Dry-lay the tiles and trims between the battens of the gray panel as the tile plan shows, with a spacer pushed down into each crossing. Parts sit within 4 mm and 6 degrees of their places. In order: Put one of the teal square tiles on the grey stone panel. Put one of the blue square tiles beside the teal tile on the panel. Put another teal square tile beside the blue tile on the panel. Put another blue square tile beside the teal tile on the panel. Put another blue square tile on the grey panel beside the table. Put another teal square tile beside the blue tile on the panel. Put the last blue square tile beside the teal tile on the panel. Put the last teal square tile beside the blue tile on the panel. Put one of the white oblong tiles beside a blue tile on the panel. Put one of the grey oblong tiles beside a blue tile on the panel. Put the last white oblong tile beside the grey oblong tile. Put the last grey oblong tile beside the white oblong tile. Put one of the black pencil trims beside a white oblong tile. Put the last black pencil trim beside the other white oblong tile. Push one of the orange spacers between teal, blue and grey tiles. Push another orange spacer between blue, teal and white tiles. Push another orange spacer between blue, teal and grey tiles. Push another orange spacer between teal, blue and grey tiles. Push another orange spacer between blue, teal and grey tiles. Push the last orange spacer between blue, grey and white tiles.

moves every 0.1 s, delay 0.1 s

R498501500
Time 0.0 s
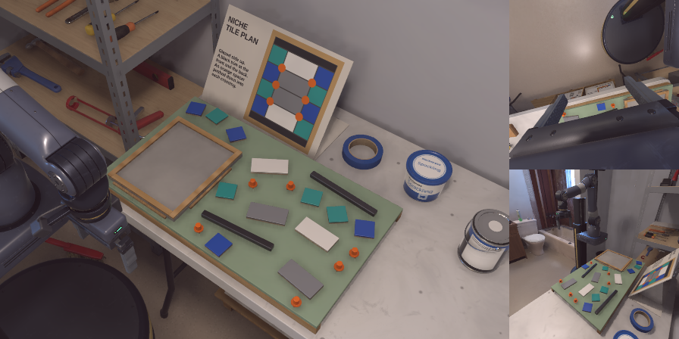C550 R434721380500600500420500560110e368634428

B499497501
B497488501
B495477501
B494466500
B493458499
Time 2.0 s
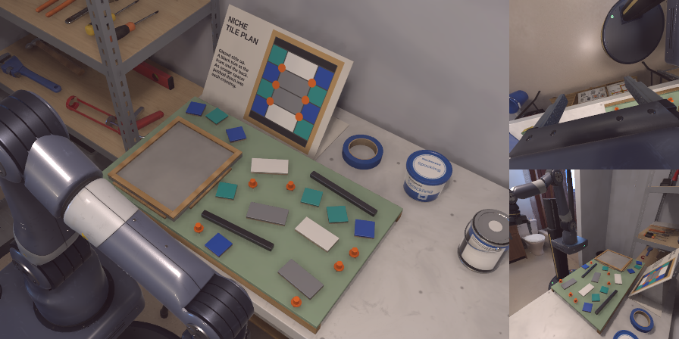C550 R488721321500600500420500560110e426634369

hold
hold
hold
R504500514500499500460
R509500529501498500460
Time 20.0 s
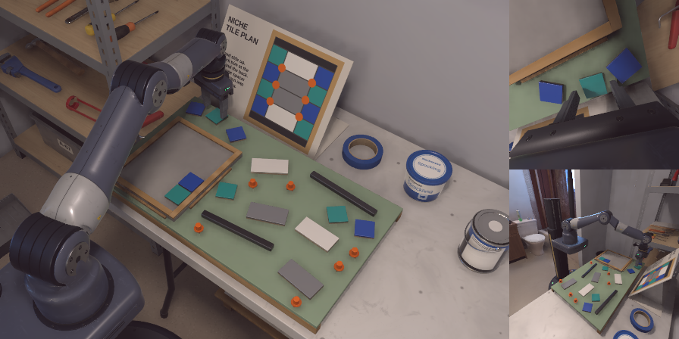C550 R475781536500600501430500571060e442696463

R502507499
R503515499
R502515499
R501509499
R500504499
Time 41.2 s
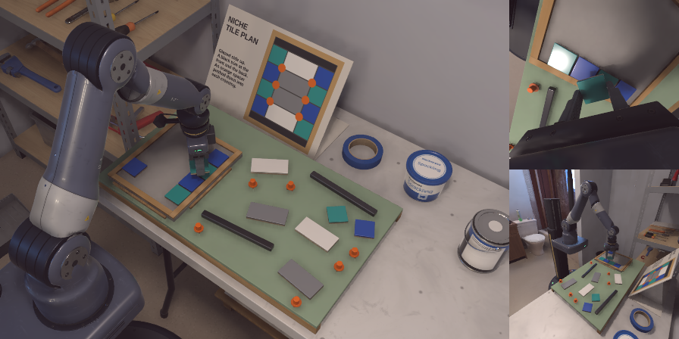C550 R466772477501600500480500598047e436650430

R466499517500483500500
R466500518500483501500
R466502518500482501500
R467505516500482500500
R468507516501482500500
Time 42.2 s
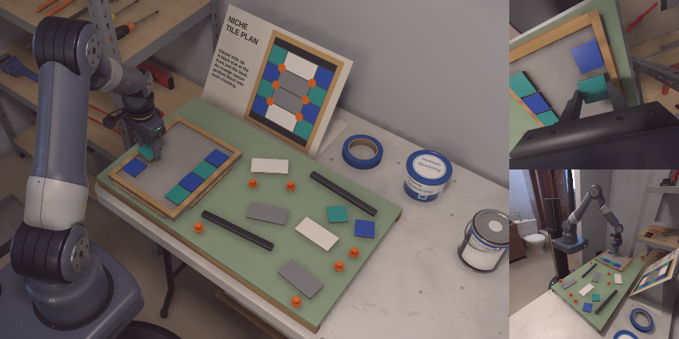C550 R433778495501600500424501565047e420655442

hold
hold
hold
R501502499
R501506499
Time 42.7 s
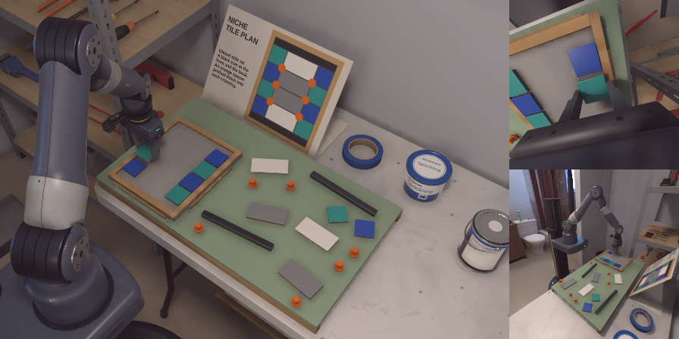C550 R431780495500600501421499561047e420656443

R500507499
R500507499500500500510
R500504499500500500506
hold
hold
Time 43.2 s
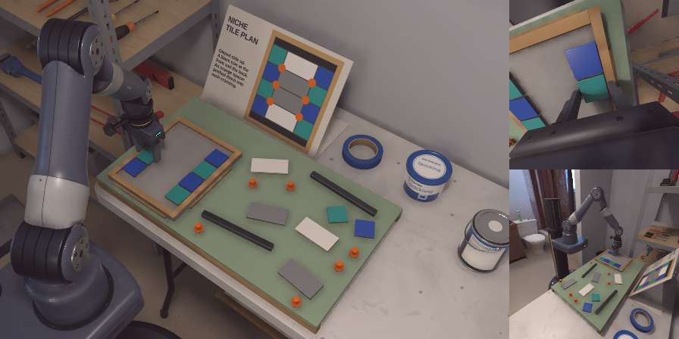C550 R431784495500600501421500561053e420658446

R500498499
R500491499
R502484498500500500507
R513482494500499500500
R527483488500498500500
R538486483500496500500
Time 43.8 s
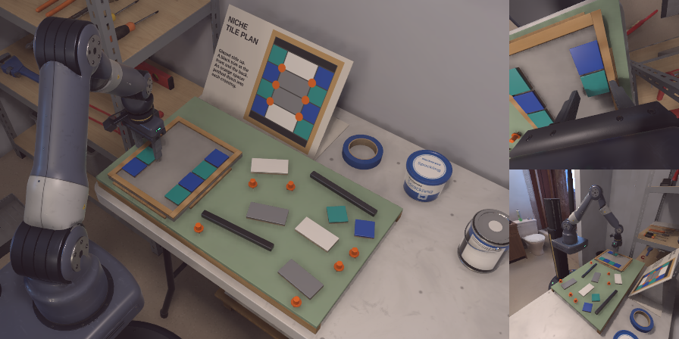C550 R434778494500600501420500561060e421655442

R545489480500495500500
R548492479500496500500
R549493478500496500500
R548495479500495499500
R548496479500495499500
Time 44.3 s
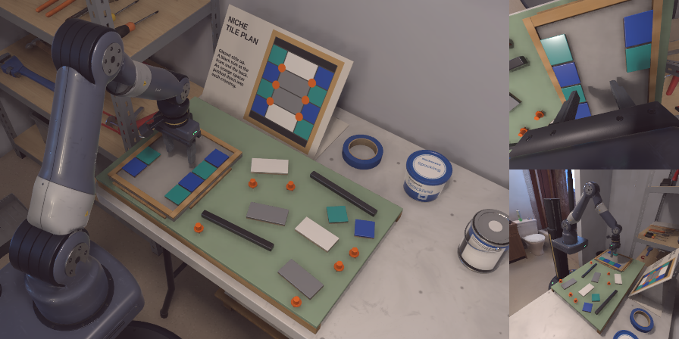C550 R458773484499600501416499554060e433652434

R549496478500495499500
R549497478500495500500
R548498479499495500500
R549499479499496499500
R549499479500496499500
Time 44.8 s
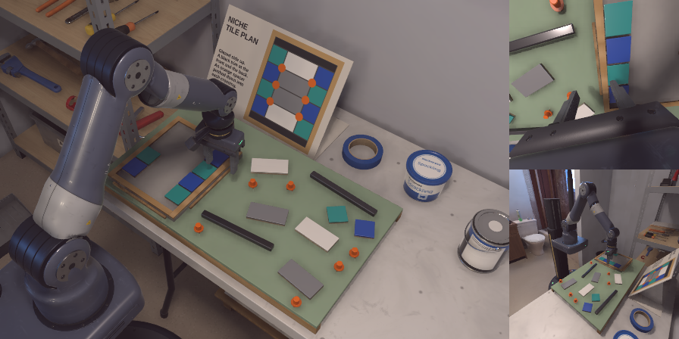C550 R484771473499600501411499546060e446653428

R548499479500495499500
R548500479500495499500
R548501478500495500500
R548501478500495500500
R548501479500496499500
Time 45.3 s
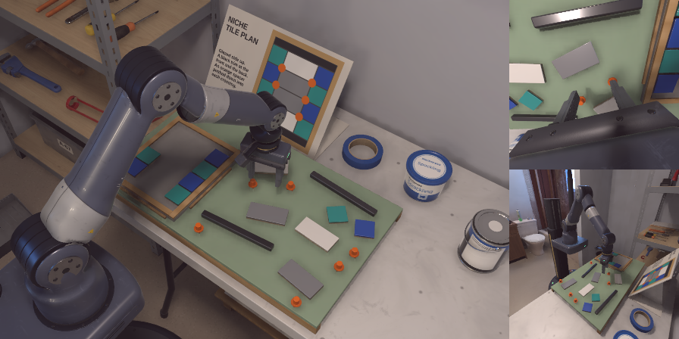C550 R511771461500600501407500537060e460659422

R548502479500496499500
R548503479500495499500
R548503479500495499500
R547504479500496500500
R547506479500496500500
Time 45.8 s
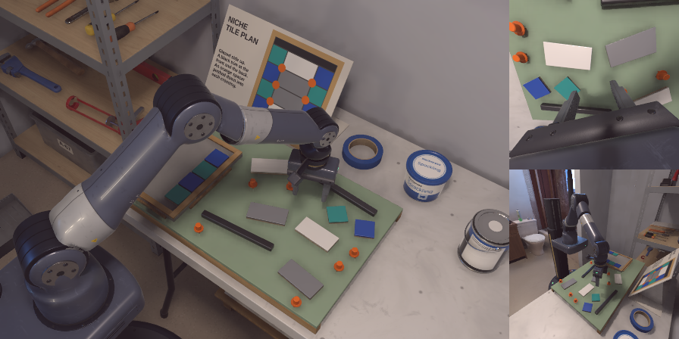C550 R538773450500600501404500529060e474671417

R547507479500495499500
R545508480500495499500
R540510482500496499500
R532512486500496499500
R523511489500497499500
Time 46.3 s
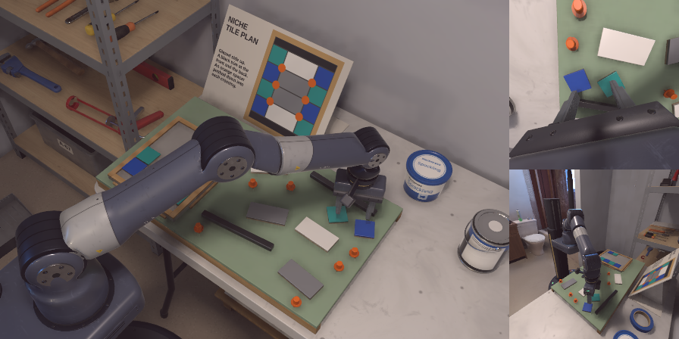C550 R563777439500600501402500520060e488691412

R511506494
hold
R500499500
hold
hold
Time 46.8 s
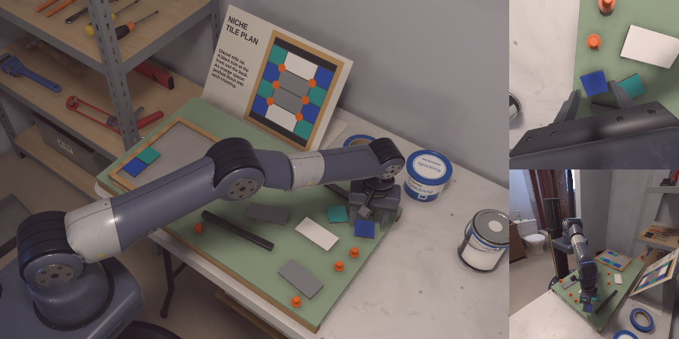C550 R570780436501600501402500518060e492701411

hold
hold
R498498501
hold
hold
hold
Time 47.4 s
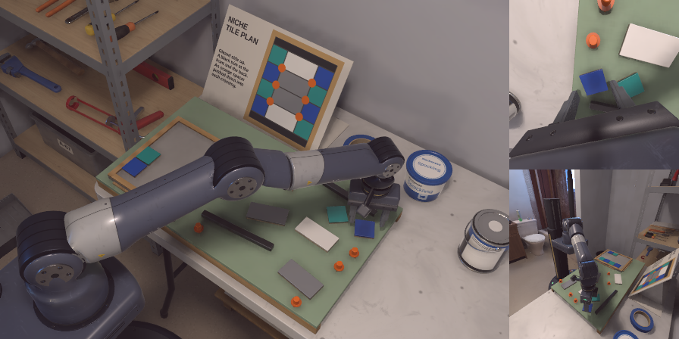C550 R570780437501600501402501518060e491700411

R498508498
R498516498
R498516498
R499509499
R499504499
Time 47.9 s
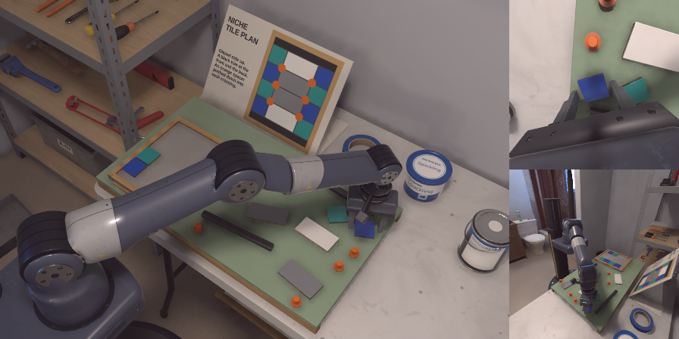C550 R569786436501600501402501518060e492703411

hold
hold
R499499500500500500478
hold
hold
hold
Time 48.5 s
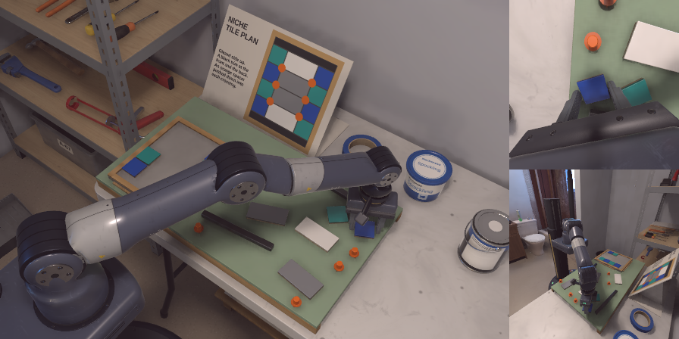C550 R569787436501600501402501518048e492704411

hold
hold
R499489499
R497479500
R488477506500501500500
R476480513500502500500
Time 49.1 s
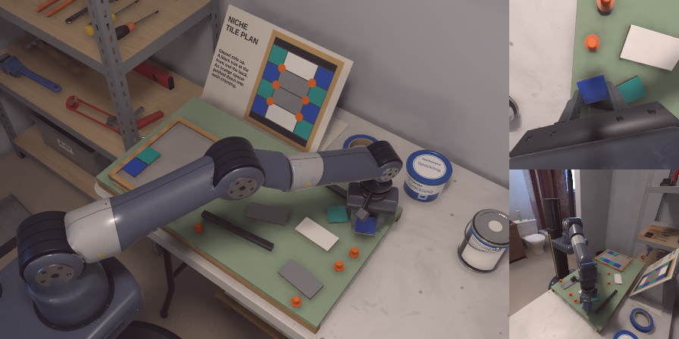C550 R567780437501600501402501518047e490697412

R465483518500503500500
R458486522500504500500
R455489523500505501500
R454491524500505501500
R454492524500505500500
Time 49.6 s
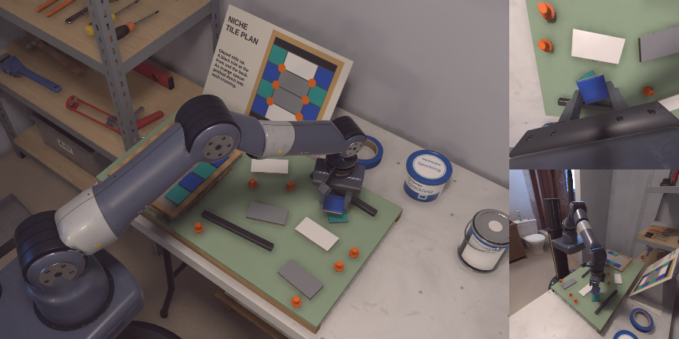C550 R548774448501600501403500525047e481679416

R454493524500505500500
R454495523500505501500
R453496524500505501500
R453496524500504500500
R453497524500504500500
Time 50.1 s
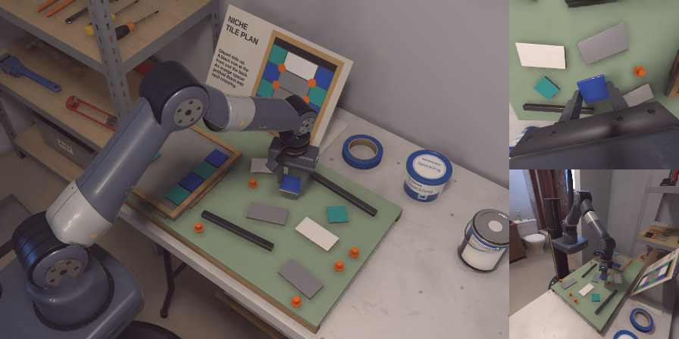C550 R522772462501600500406501535047e467666422

R454498523501505501500
R455498523501505501500
R455499524500505500500
R454500524500504500500
R453500524500504500500
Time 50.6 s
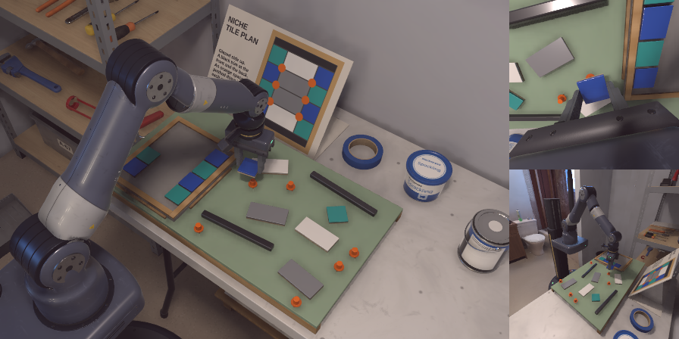C550 R497772475501600500410501543047e453659429

R454500523500505501500
R454501523501505501500
R455501523501505500500
R454502523500505500500
R455503523500504501500
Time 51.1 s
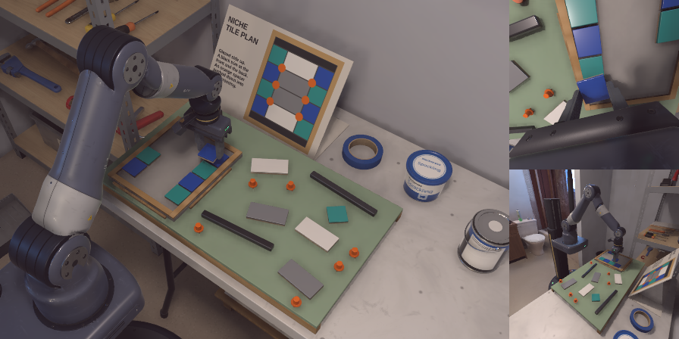C550 R471772488501600501414501551047e441656436

R454505523500504501500
R455506523501505500500
R457507522501505500500
R461508520500504501500
R469510516500504501500
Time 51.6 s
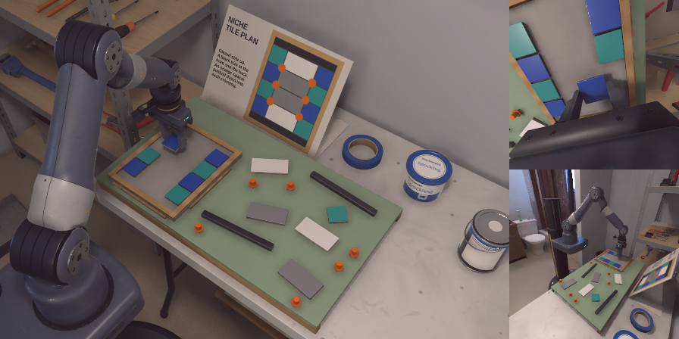C550 R447776501501600501419500559047e429658444

R478510511501503500500
R488506505
R497501501
hold
hold
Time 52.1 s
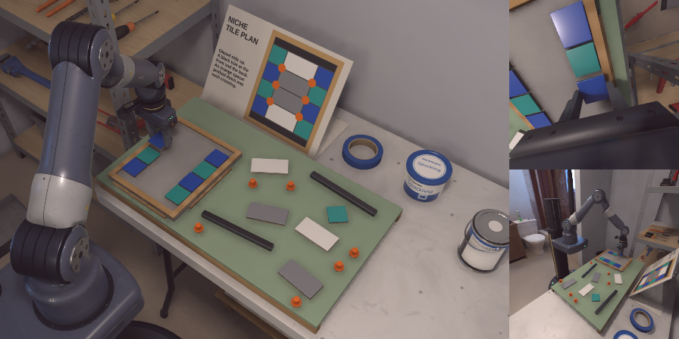C550 R439780506500600501421500561047e424662448

hold
hold
R501499498
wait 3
R501503499
R501506499
R501507499
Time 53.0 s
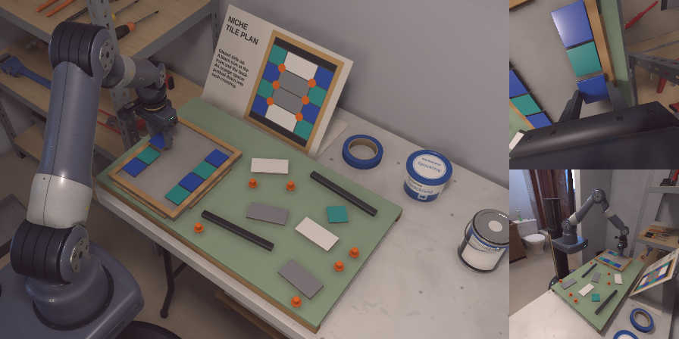C550 R439780506500600501421500561047e424662448

R500507499500500500510
R500504499500500500506
hold
hold
R500498499
R500492499
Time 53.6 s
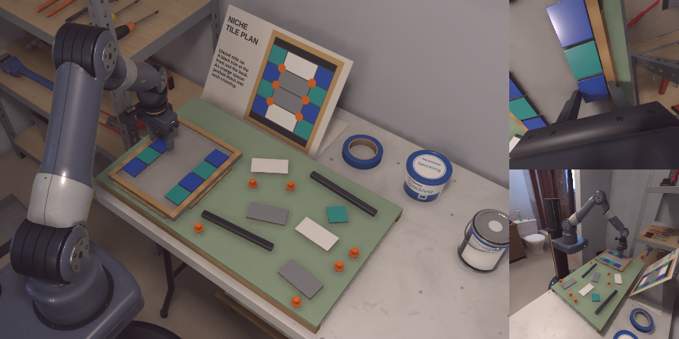C550 R439783506500600501421500561053e424664450

R502484498500500500507
R512481492500498500500
R525482486500496500500
R537485481500494500500
R544489477500492500500
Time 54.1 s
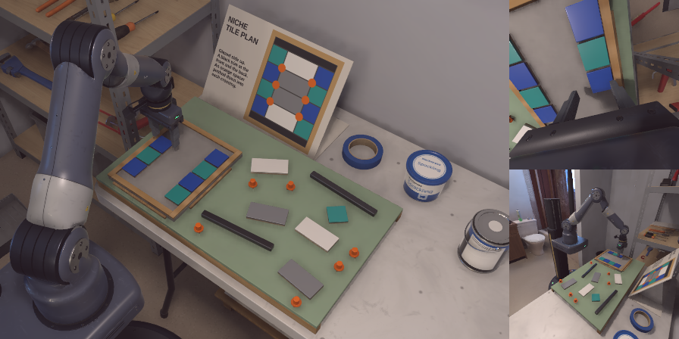C550 R445776503501600501419500559060e426659445

R547491474500492500500
R548493474500492500500
R547495475500492500500
R549496475500492500500
R549497475500491499500
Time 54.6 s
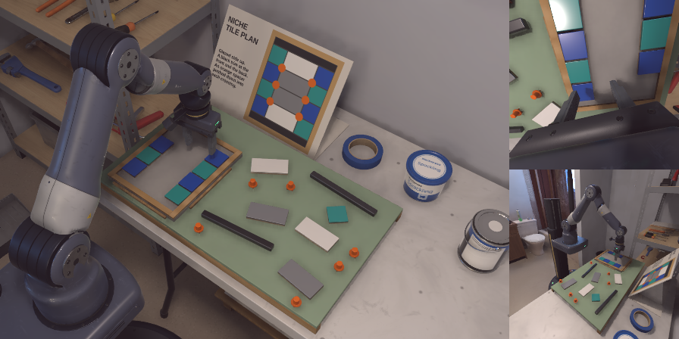C550 R473772489500600501410499544060e442656435

R547498475499491499500
R547498474499492499500
R548499475500492500500
R548500474500492500500
R547501475500492499500
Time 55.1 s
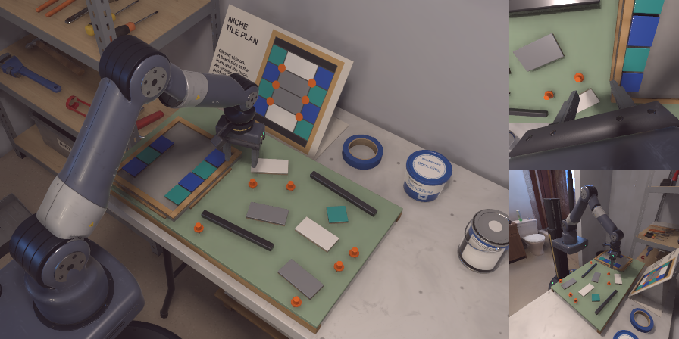C550 R497771476500600501405500531060e452659430

R547501475500492499500
R547502475500492500500
R547503475500492500500
R547504475500492499500
R546505475500492499500
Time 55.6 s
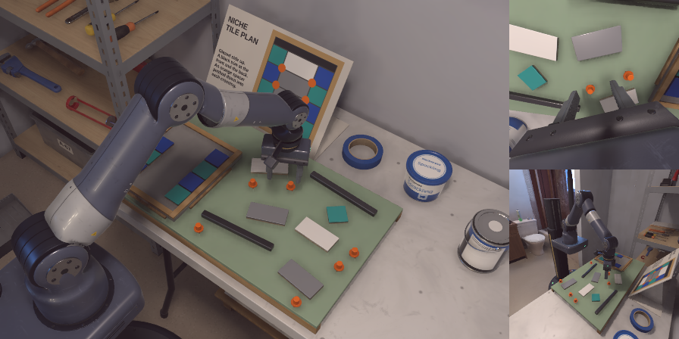C550 R523772463499600501401499515060e466666424

R546507475500492499500
R545509476500492499500
R540511479500492499500
R531513483500493499500
R521513488500495500500
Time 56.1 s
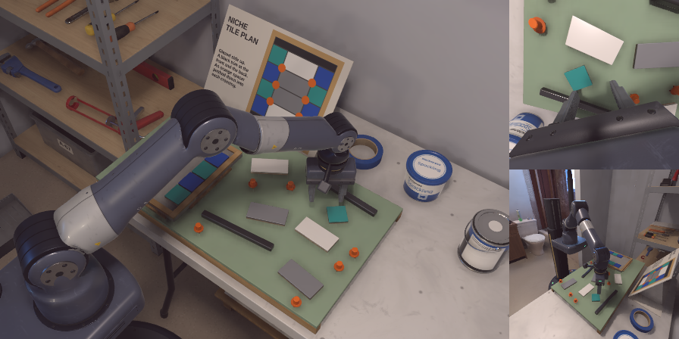C550 R548777450500600501400500500060e480680418

R510507494
R503502497
R499499499500500499500
R499499500
R499500500
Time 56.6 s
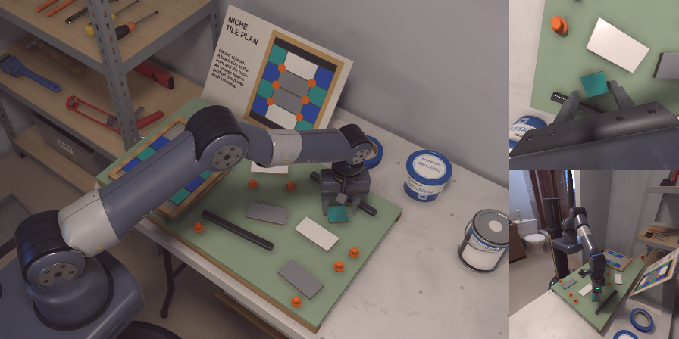C550 R554781447500600501400500495060e484686417

R499508500
R499515500
R499514500
R499509500
R499504500
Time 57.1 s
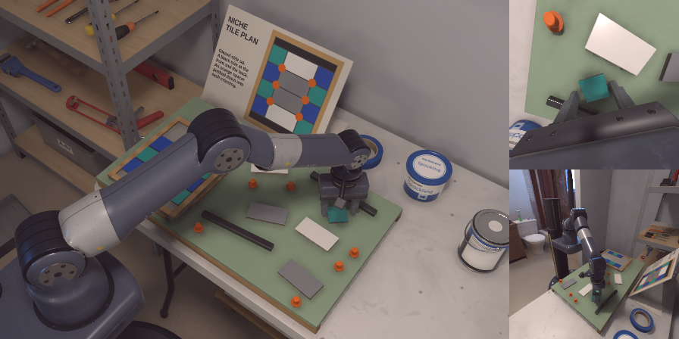C550 R554786447500600501400500495060e485689417

hold
R499499499
R499499499500500500478
hold
hold
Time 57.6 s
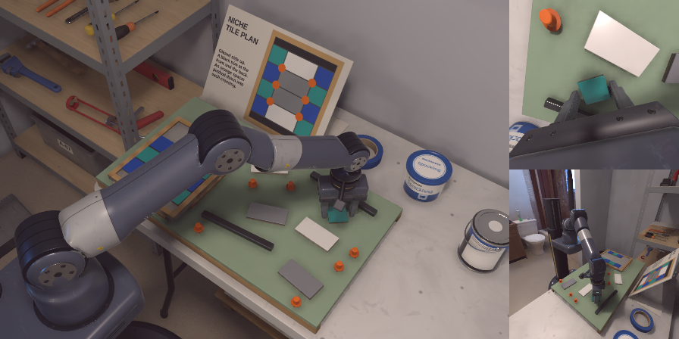C550 R554787447500600501400500495053e485689417

hold
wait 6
R498499500
hold
R498499500
hold
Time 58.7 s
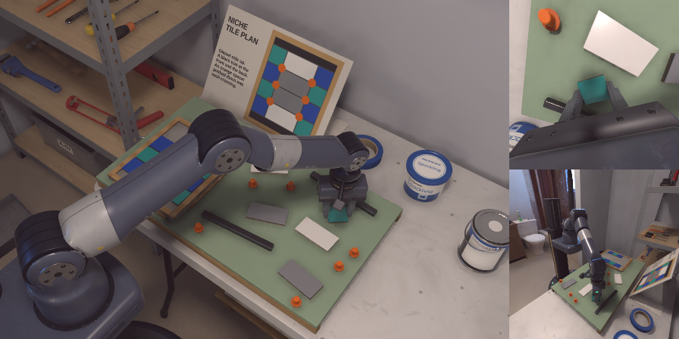C550 R553787447500600501400500495047e485689417

hold
R500489499
R498480500
R489477506500502499500
R478478514500504500500
R467482521500506500500
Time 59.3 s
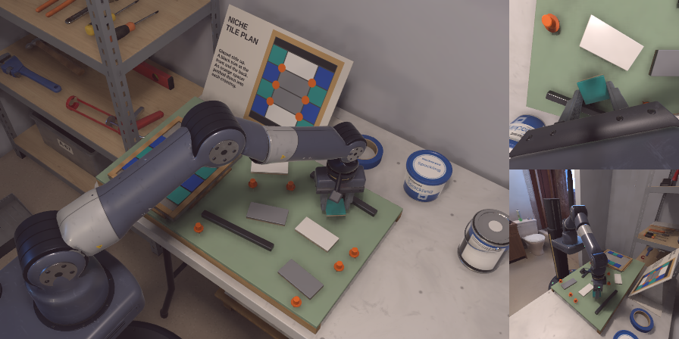C550 R550779449501600501400501497047e483684417

R459486526500508500500
R456489528500508500500
R455491528500508501500
R455493527500508501500
R455494528500508500500
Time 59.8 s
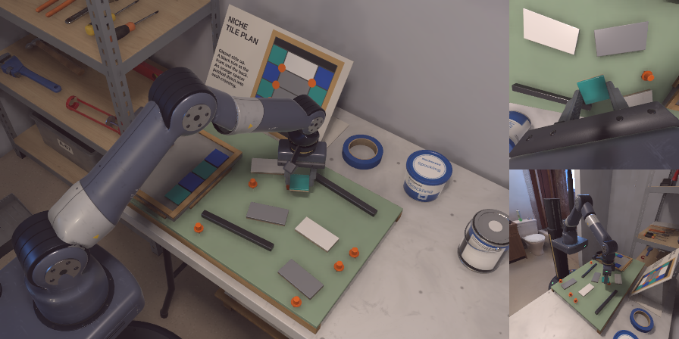C550 R528773464501600500401501512047e470670424

R454495528500509500500
R456496527501508501500
R456497527501508501500
R456498528500508500500
R455498528500508500500
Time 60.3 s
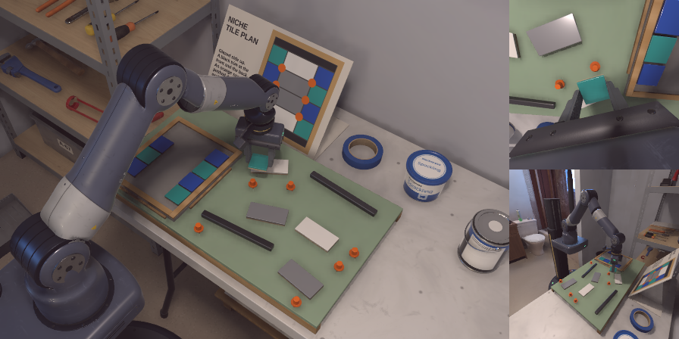C550 R503772480501600501404501528047e457663431

R455499527500508501500
R455501528501508501500
R455501528501508500500
R456501527500508500500
R456503527500508500500
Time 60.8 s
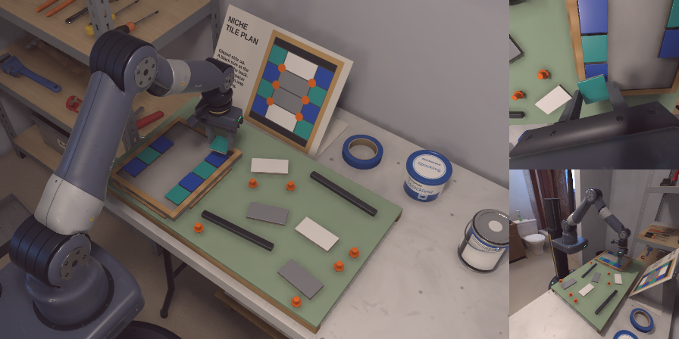C550 R478772495501600501409500542047e444661439

R455505528501509500500
R456505528501509501500
R458507526500508501500
R462510524500508500500
R469511519501506500500
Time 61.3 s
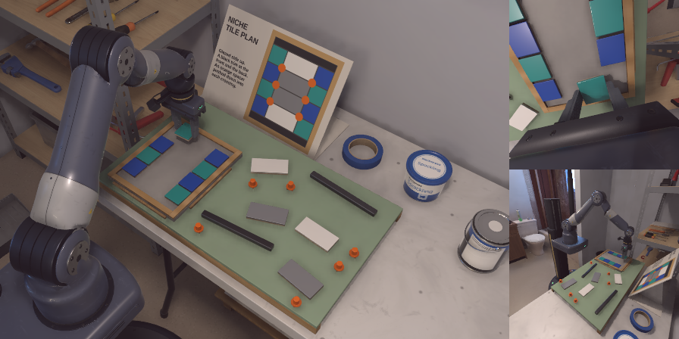C550 R455776511501600500417500556047e432664448

R479511513501504501500
R489507506500503501500
hold
R500498499501500500500
R500499498
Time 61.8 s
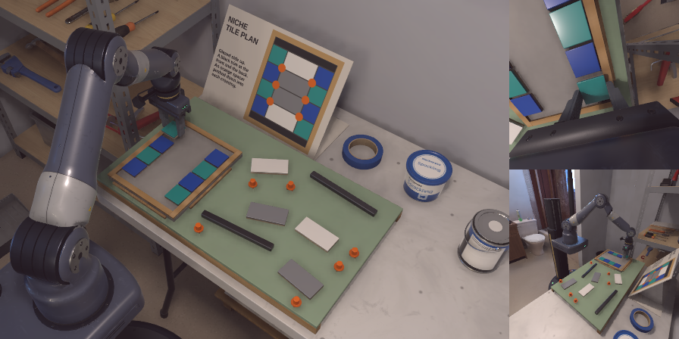C550 R447780516500600501421500561047e428669453

hold
hold
R501502499
R501505498
R500507498
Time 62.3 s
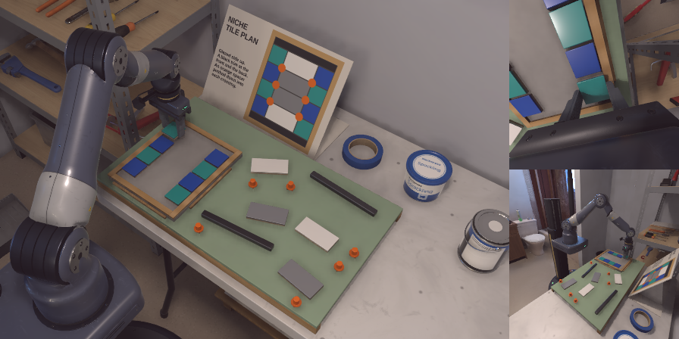C550 R447781516500600501421499561047e428669453

R500506499500500500510
R500503499500500500506
R500500499
hold
R500498499
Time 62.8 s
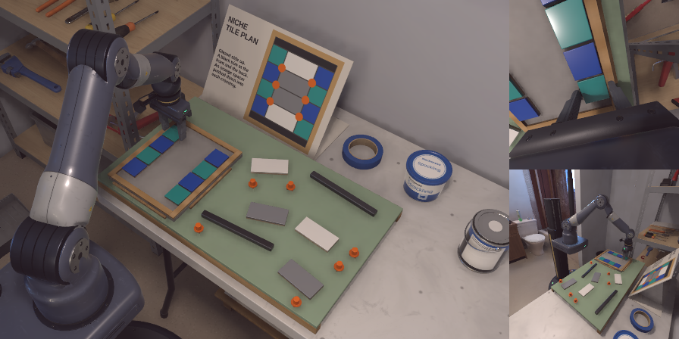C550 R447783516500600501421500561053e428670454

R500491499
R502484498500500500507
R510480495500504500500
R521480490500510500500
R532482485500514500500
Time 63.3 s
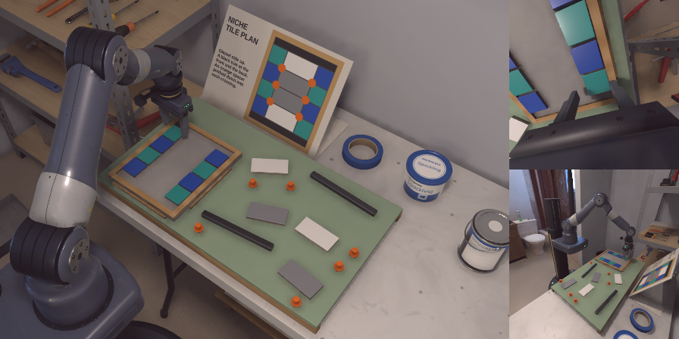C550 R450777515500600501424500565060e429667452

R540486482500516500500
R544490480500518500500
R544494479500518500500
R545497480500518500500
R545498480500518500500
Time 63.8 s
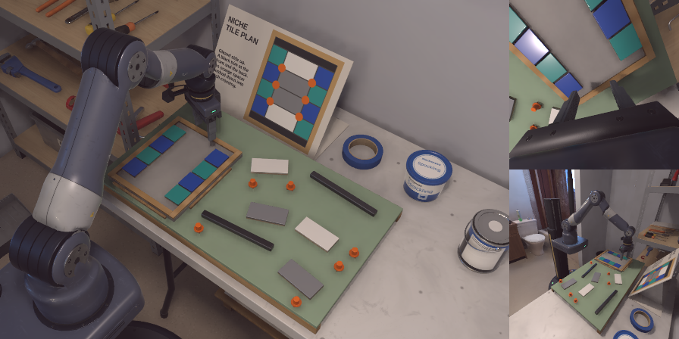C550 R472771505500600501448499586060e439664445

R544500480500518500500
R545502480500518500500
R545505480500518500500
R544507480500518499500
R540510481499518499500
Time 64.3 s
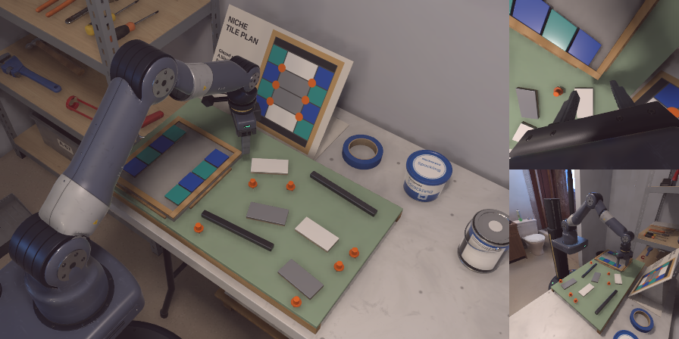C550 R497773494500600501481499598060e452667440

R535512483499517500500
R527515488500514500500
R518515491500511499500
R508509495500506499500
hold
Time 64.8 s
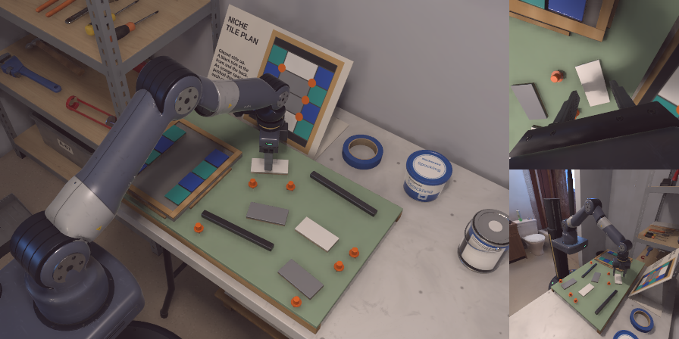C550 R512780487500600500507500600060e462675438

hold
hold
R500509499
R500518499
R499517499
R499509500
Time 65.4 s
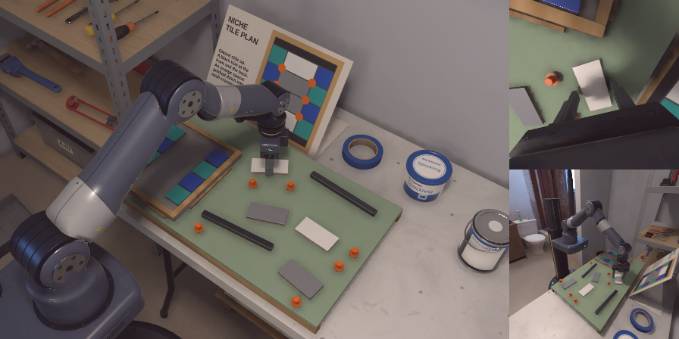C550 R513786487500600500508500600060e463678439

R499504499
R500501499
hold
R500499500500500500478
hold
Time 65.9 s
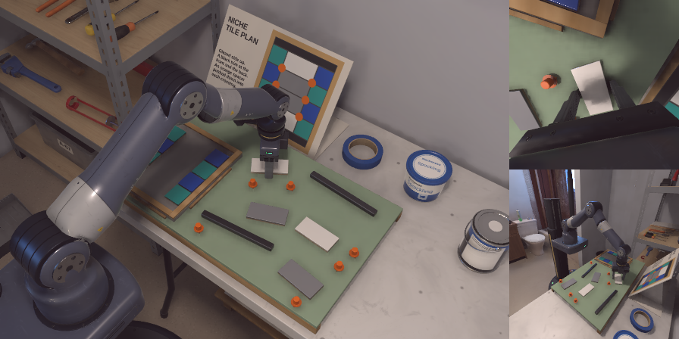C550 R513787487500600500508500600060e464680440

hold
hold
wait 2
R500489499
R498480498501501500500
R489475497501503500500
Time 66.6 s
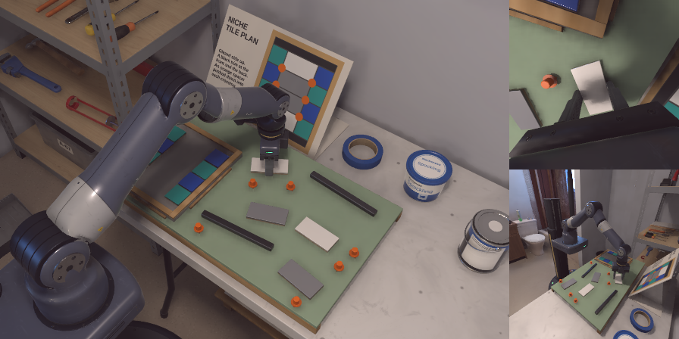C550 R513786488500600500508500600047e464679440

R477475495500505500500
R465479493499508500500
R456484491500510500500
R452488491500510500500
R450491490500510501500
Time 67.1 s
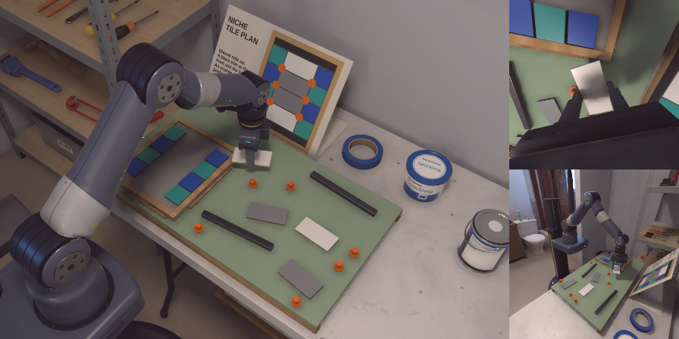C550 R498775485501600500520499598047e454664435

R449495489500511501500
R448496489500511500500
R449498490500510500500
R450500490500510501500
R449503489500511501500
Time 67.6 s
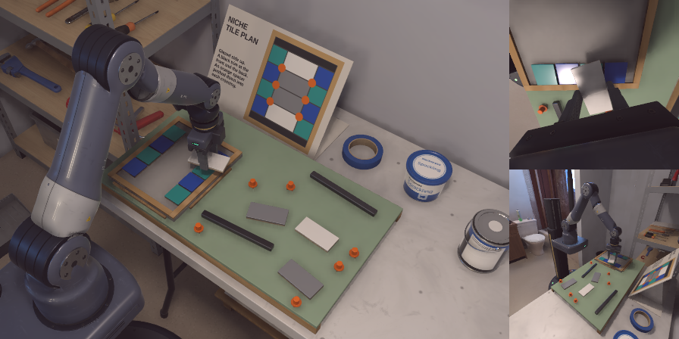C550 R470772480501600500539499592047e439652432

R450505489500511500500
R453508490500510500500
R459511492500510501500
R467514493500509501500
R477514495500506500500
